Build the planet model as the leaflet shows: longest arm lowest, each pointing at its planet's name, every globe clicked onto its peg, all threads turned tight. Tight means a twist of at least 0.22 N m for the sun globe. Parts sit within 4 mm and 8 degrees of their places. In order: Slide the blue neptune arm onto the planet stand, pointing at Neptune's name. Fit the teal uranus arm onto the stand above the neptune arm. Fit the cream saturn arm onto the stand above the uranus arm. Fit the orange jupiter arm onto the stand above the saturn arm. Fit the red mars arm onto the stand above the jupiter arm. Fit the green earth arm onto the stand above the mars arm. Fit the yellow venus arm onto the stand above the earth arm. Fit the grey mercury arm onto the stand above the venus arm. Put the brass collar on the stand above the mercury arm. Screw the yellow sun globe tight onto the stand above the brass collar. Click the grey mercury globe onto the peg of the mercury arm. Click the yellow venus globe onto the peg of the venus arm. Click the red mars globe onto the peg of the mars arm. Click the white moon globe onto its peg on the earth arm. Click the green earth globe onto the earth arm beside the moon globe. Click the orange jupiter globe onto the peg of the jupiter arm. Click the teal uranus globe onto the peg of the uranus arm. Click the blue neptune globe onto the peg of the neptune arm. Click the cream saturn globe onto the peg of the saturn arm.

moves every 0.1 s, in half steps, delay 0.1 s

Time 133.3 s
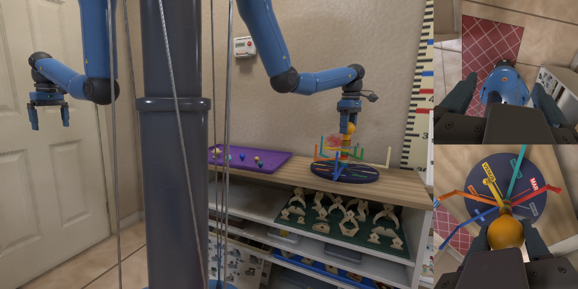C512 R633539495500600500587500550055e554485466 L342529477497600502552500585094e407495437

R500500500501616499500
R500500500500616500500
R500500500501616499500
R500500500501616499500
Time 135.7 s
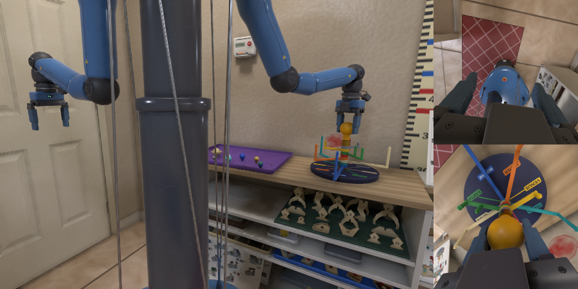C512 R633539496500600500449500586055e554485466 L342529477497600502552500585094e407495437

hold
hold
hold
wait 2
R496500496501492499500
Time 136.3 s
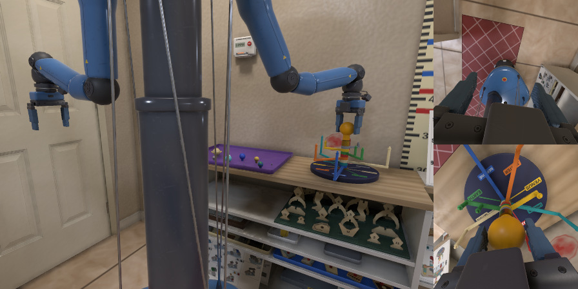C512 R633539495500600500449500586065e554485466 L342529477497600502552500585094e407495437

R494500497501450499500
R497500497500406500500
R497500497500388500500
R497500497500384500500
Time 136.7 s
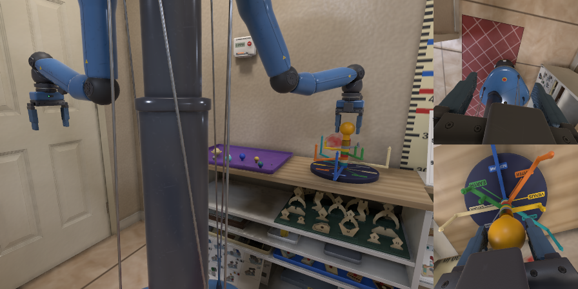C512 R633539495500600500409500542065e554485466 L342529477497600502552500585094e407495437

R497500497500384500500
R497500497500384500500
R497500497500386500500
R497500497500386500500
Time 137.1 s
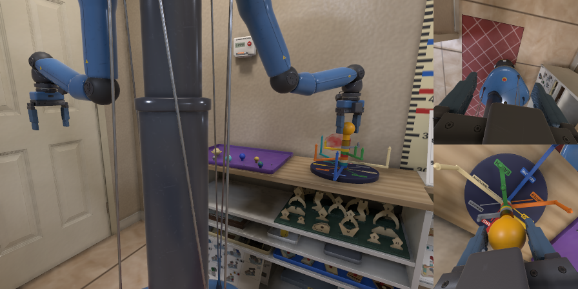C512 R633539496500600500406500466065e554485466 L342529477497600502552500585094e407495437

R497498497500384500500
R497500497500384500500
R499500496500384500500
R497500494500384500500
